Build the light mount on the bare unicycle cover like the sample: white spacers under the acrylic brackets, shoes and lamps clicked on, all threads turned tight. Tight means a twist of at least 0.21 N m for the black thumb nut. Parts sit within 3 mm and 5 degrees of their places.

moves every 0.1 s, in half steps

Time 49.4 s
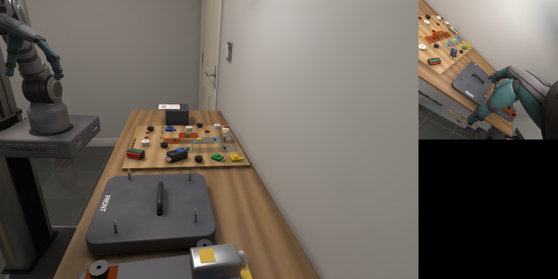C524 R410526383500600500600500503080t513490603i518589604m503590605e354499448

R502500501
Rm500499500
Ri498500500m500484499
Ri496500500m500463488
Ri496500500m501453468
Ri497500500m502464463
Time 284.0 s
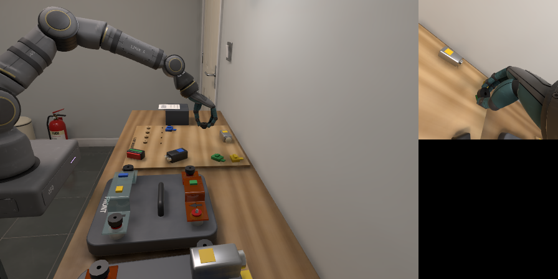C524 R500575450499600501600501502020t513522605i520554605m505555605e403503426

R495480341500416500500
R497480342499416497500
R498482339499414497500
R499488337501414498500e533498383
R500496335503412499500
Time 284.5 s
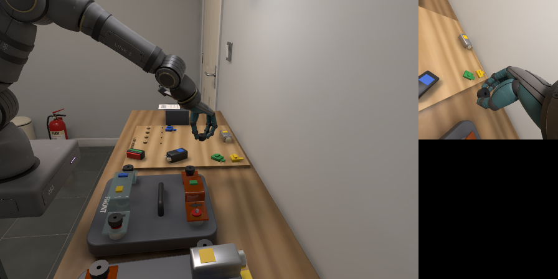C524 R499572417499600499581501558020t513522605i520554605m505555605e409491393

R500506335503412499500
R499514334502412501500
R497520333500414500500
R496524335500414500500
R498526336500416500500
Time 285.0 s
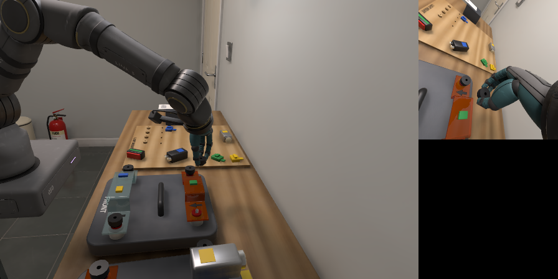C524 R498575384500600500532500595020t513522605i520554605m505555605e421502376

R498526343500418500500
R498526368499432502500
R496524404500450500500
R496516445500472500500
R498508476
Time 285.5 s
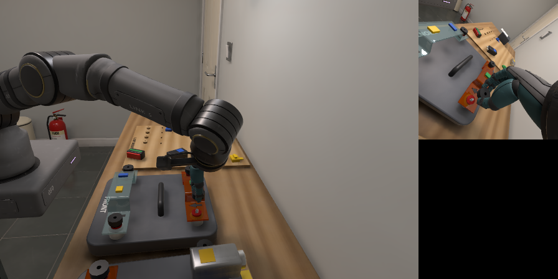C524 R498580358500600500488500599020t513522605i520554605m505555605e433525362

hold
hold
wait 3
R501498503
hold
hold
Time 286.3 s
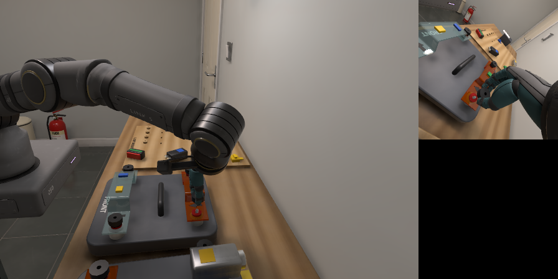C524 R498580358500600500486500599020t513522605i520554605m505555605e433526362

R499500502
hold
hold
hold
R500512500
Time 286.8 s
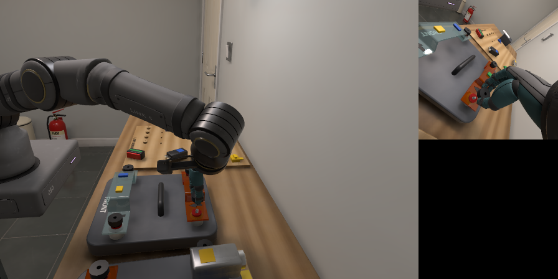C524 R498580358500600500486500599020t513522605i520554605m505555605e433526362

R498524499
R498532499
R498530499
R500524500
R500518500
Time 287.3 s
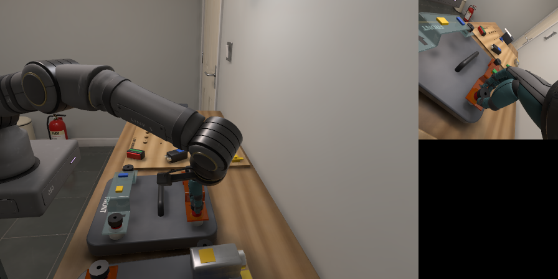C524 R498586358500600500486500599020t513522605i520554605m505555605e433527362

R500510500
hold
hold
R502500501500540500500
R502500501500580500500e461404513
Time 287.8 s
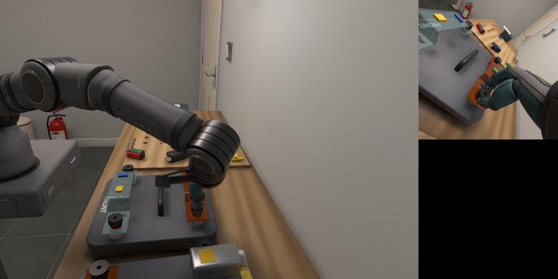C524 R498587358500600500496500600020t513522605i520554605m505555605e433526362

R502500501500616500500
R502500501500628500500
R502500501500630500500
R502500501500630500500
R502502501500628500500
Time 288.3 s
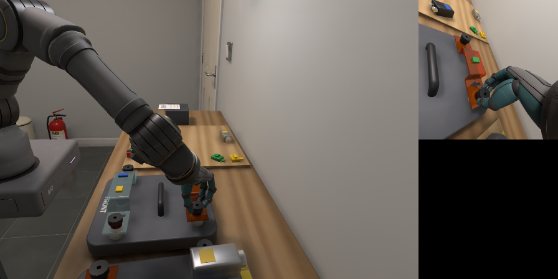C524 R498587358500600500576500565020t513521605i520553605m505554605e421503368

R500502500500622500500
R501502498500588500500
R501500498500548500500
hold
hold
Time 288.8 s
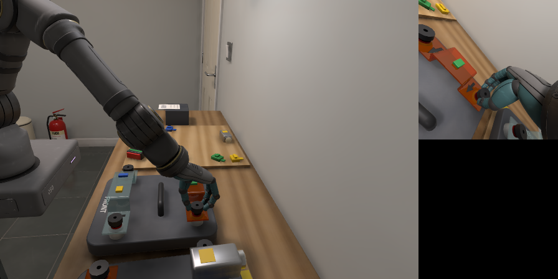C524 R498587358500600500597500523020t512521605i520553605m505555605e415495375

hold
R512502527t501510498i499495499m500495498
R518504549t500504499i500498499m500498499
R488502546t501500500i500501500m500501500
R455502519t502501500i501505501m500503501
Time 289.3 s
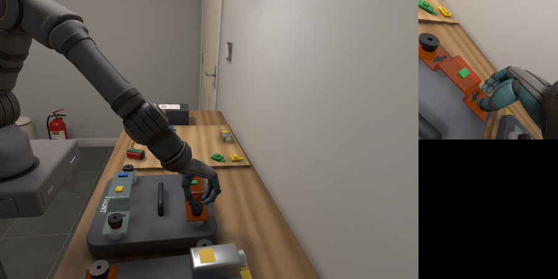C524 R498588364500600500597500523019t512521605i520552605m505554605e415495377

R459500475t500498500i500506501m500505501
R493500448t500495500i500509500m500507500
R511502431t500496500e521520482
R512502417499502502500t501498500m499501499
R531500444
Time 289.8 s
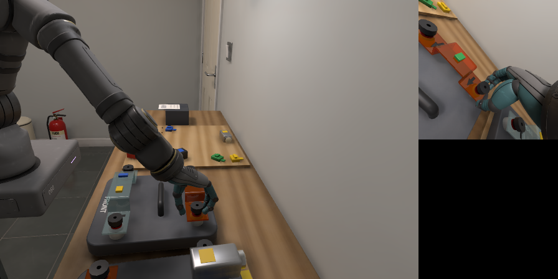C524 R496588353500600500597500523035t512517605i521567606m506563605e414495374

R556500481i499495500
R544500524i499495500
R508502551m500499500
R489500569i500500499
R489498574i500501500
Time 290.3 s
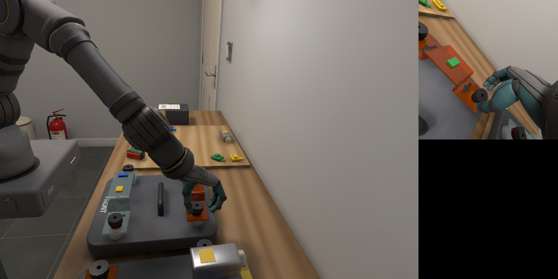C524 R500588358500600500597500523036t508513605i520561605m506562605e417497375

R470500554i500501500
R445500517t505506499
R456500473
R493500448t500501500
R513500432
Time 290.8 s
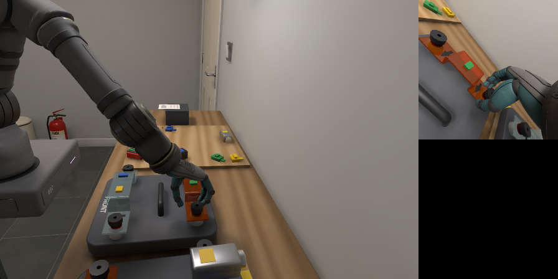C524 R495588360500600500597500523034t513517604i520562605m507565606e412494376

R512502422
R530500446m499495499
R555500480i499495500
R544500524i499495500m499500500
R508500551i500498500m500501500
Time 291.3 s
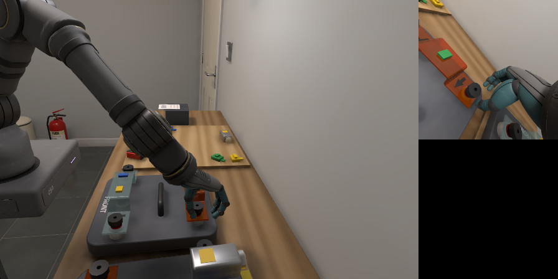C524 R502588354499600500597501523032t513517605i520561606m505561605e418499373

R489500569
R489498574i500501500
R470500554t505502500i500501500
R445500517t506506500
R457500474t502504500
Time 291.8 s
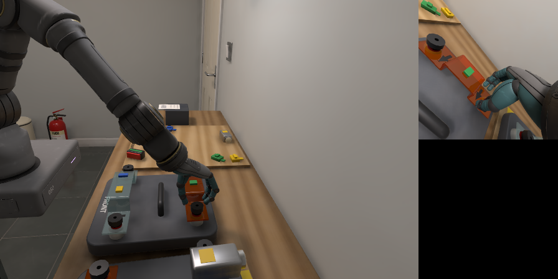C524 R495588363500600500597500523033t513517605i520562606m505562605e413494377

R493500448t500501500
R513500432e521518482
R512502422m499497500
R530500446m499495500
R556500481i499495499
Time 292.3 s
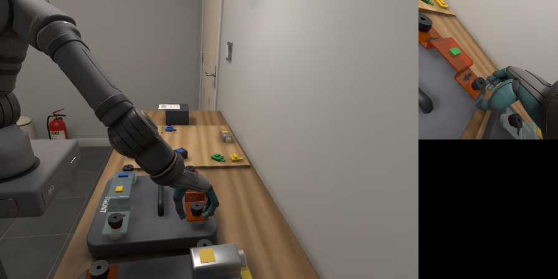C524 R498588351500600500597500523033t513517605i520564606m505561606e415496373

R544500524i499495499m500499500
R507500552i500499500m500501500
R487500568
R489500574
R470500554
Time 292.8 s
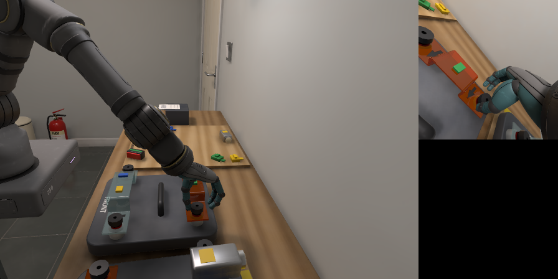C524 R500588362500600500597500523037t510513605i520562606m505562606e416496376

R445500517t505506500
R456500473
R493500448t500501500
R513500432
R512502422m499496499
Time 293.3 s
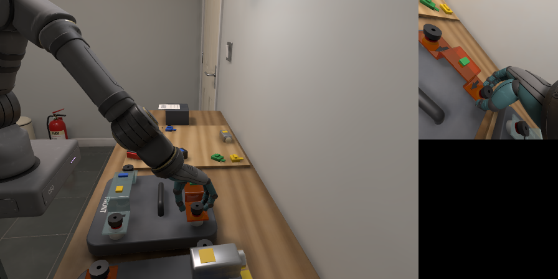C524 R496588357500600500597500523034t513517605i521564606m506565606e413495375

R531500444
R556500481i499495499
R544500524i499495499
R508500551i500499500m500501500
R487500568
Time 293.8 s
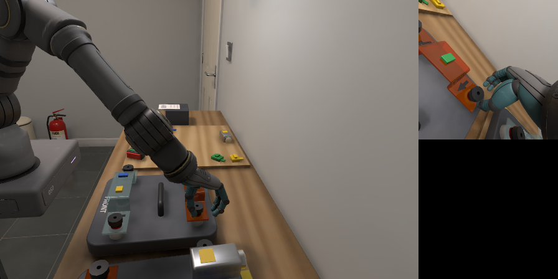C524 R501588356499600500597501523032t509517605i520561605m505561605e418498374

R489498574
R469500556t505502500
R445500520t506506500e463472509
R462502474
R503502454t500501500
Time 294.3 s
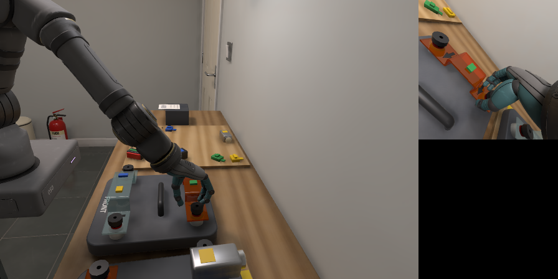C524 R494588362500600500597500523032t514517605i520562605m505563605e412493377

R529502461
R525502475m500498500
hold
Rm500499500
hold
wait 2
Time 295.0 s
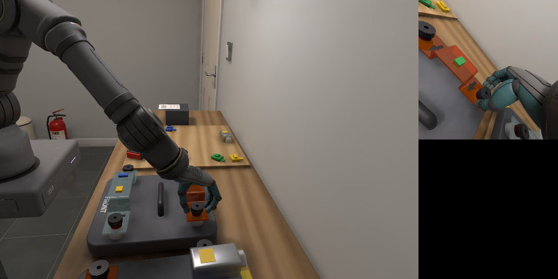C524 R498588358500600500597500523032t513517605i520562605m505562605e415496375

R514498528
R520496550
R489496544
R452496512
R457498474
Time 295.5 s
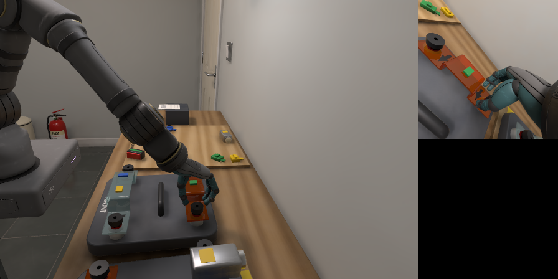C524 R495588363500600500597500523032t513517605i520562605m505562605e413494377

R493498448
R511502431
R510502421
R530500446m499496499
R555500480i498495499
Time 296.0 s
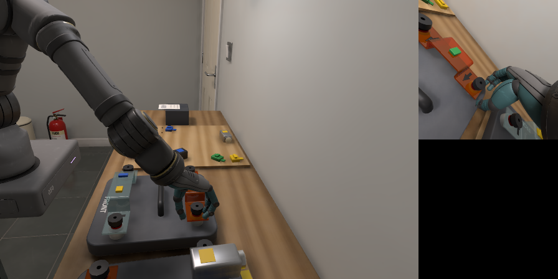C524 R498588351500600500597500523033t513517605i521564606m505562605e415496373

R537502523i498495499
R498504545i499499500
R471502539
R476500523
hold
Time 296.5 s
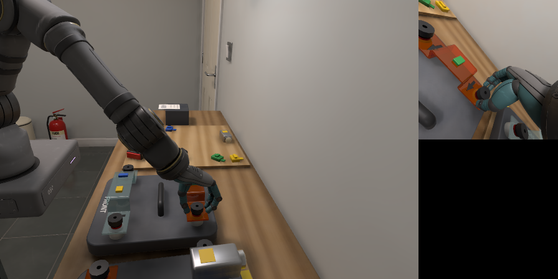C524 R498588357500600500597500523032t512517605i519562605m505561605e415496374

R499500502
hold
hold
R514498528
R519496552
R488496546
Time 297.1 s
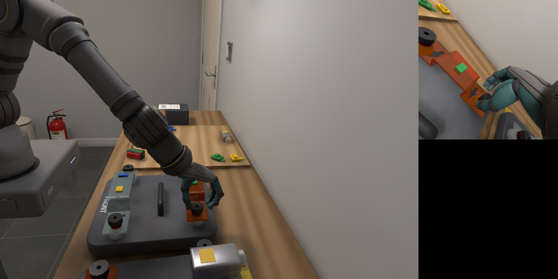C524 R500588362500600500597500523033t512516605i519562605m505561605e416496376

R451496514
R462500474
R503500454
R530504462
R526502473
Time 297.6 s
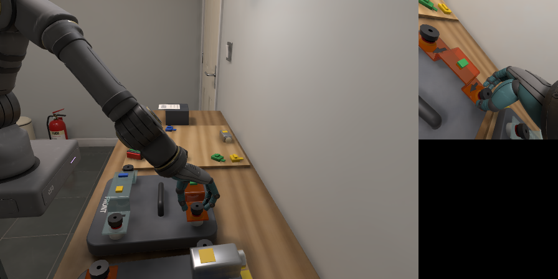C524 R497588358499600500597500523032t512517605i519562605m505562605e414495375

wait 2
R500500500
hold
R500500500500496500500m500501500
R498500499500492500500
R498500499500468500500
